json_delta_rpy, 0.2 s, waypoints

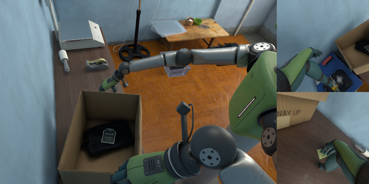R 752 -111 15, -3 -3 -100, 87 49 -4, 34, tips 15 21 125, 21 70 125, 4 71 125, -13 72 121, -28 74 109. L 453 452 442, 0 0 -100, -94 -34 0, 96, tips 15 12 123, 21 -106 124, 4 -106 125, -13 -107 122, -28 -104 102. Camera 462 607 925, 10 -66 -74, -96 -25 9

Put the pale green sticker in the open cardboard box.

{"right": {"position": {"x": -5.3, "y": -4.1, "z": -3.0}, "rotation": {"roll": -0.2, "pitch": 0.2, "yaw": 0.0}, "grip": 0.37, "thumb": {"thumb_x": -0.2, "thumb_y": 0.4, "thumb_z": 0.3}, "index": {"index_x": 0.0, "index_y": 2.1, "index_z": 1.0}, "middle": {"middle_x": 0.1, "middle_y": -0.1, "middle_z": 0.4}, "ring": {"ring_x": 0.4, "ring_y": 0.2, "ring_z": -0.1}, "little": {"little_x": 0.1, "little_y": -0.5, "little_z": 0.0}}, "left": {"position": {"x": 0.2, "y": 0.0, "z": -0.1}}}
